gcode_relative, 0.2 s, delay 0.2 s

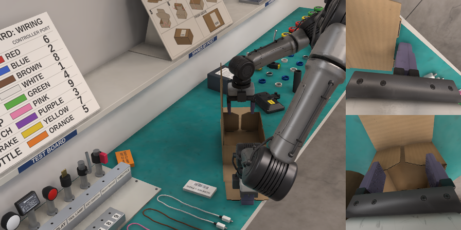R 416 -214 897, 0 0 -100, -94 -35 0, 75. L 270 186 812, 0 1 -100, -36 93 1, 0. Base. Camera -33 1323 1816, 37 -78 -51, -91 -40 -5

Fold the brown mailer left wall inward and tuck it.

T1 G91 G1 X0.0 Y0.0 Z0.0 A0.0 B0.0 C0.0 S76.0
T2 G91 G1 X0.4 Y-3.5 Z0.0 A0.0 B0.0 C0.0 S1.0
